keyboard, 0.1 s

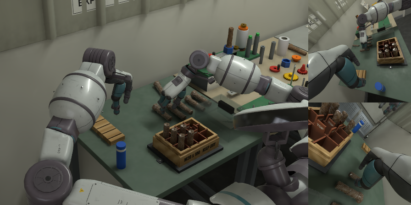R 98 1064 1586, -16 97 19, -80 -2 -60, 23, tips 21 28 153, 23 88 155, 9 54 93. L -87 872 1318, -1 100 0, -37 0 -93, 34, tips 21 -20 153, 21 -95 155, 9 -54 93. Base. Camera 1126, 2 55 84, 100 -3 0

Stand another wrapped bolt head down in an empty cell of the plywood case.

R> f11 w1 x8 thumb 0 1 0 index 0 -2 0
